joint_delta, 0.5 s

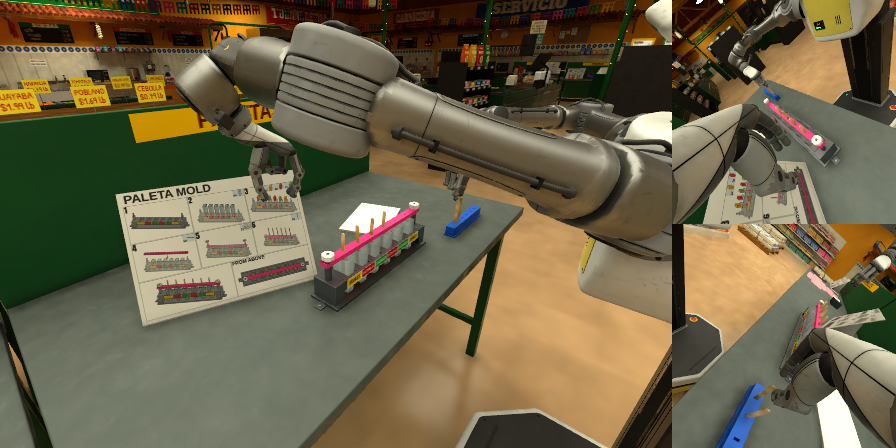R joints 50 81 -44 127 113 -62 -38, 493 -254 943, 0 0 -100, 0 100 0, 11, tips 15 31 134, 17 70 135, 7 47 80, -11 44 71. L joints 100 70 -89 72 146 -90 -84, 641 344 1086, 0 1 -100, 29 96 1, 41, tips 14 -22 134, 25 -79 136, 7 -80 135, -11 -43 71. Torso joints 661. Base. Camera 122 742 1328, 60 -67 -44, -75 -67 -1

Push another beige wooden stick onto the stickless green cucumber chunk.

R493494498493501496478498t500503500i500497500m500500500r500500500 L500499500499500500500499t500500500i500499500m500500500r500500500 B500500500
